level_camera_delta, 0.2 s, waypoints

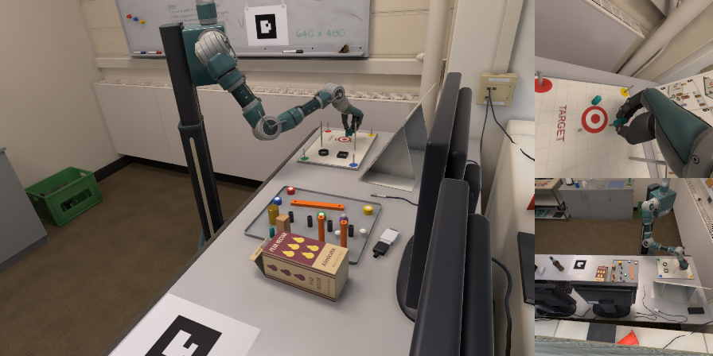R 312 613 1456, 0 100 -1, 89 1 46, 7, tips 15 36 124, 24 58 125, 7 58 125, -10 43 56, -22 42 51. Base. Camera 1420, -5 49 87, 99 10 0

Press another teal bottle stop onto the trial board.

R501516501500500499493t502514495i498491497m499496498r499500501l501499501 B499500500
